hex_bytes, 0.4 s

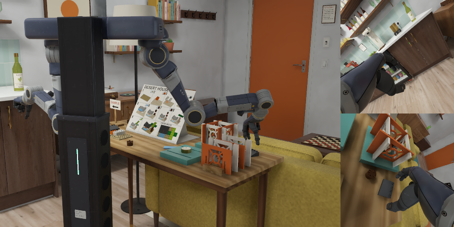R 382 445 1584, 16 99 4, -29 1 96, 78, tips 15 0 124, 24 93 125, 6 93 125, -10 40 66, -22 39 59. L -781 379 1853, -31 90 32, 62 45 -65, 46, tips 15 -16 124, 24 -77 126, 6 -78 126, -10 -40 66, -21 -39 59. Base. Camera 523, 0 20 98, 100 0 0

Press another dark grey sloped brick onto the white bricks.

81489391B7CF9C263E2F880080080080080080080080080080080080080080080080780180280080080084D800800800800800800800800800800800800800800800800800800
